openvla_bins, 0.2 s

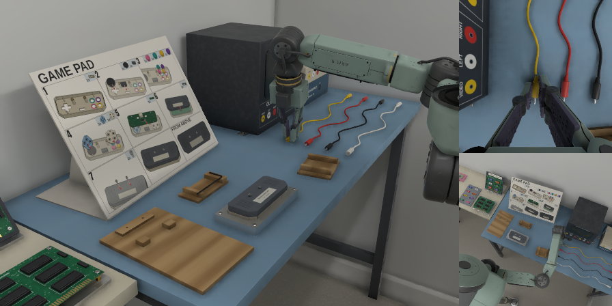R 160 -54 1263, 10 81 58, 87 21 -44, 11. Base. Camera 487, 0 -91 -41

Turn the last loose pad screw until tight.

128 128 128 127 127 128 18 128 128 128
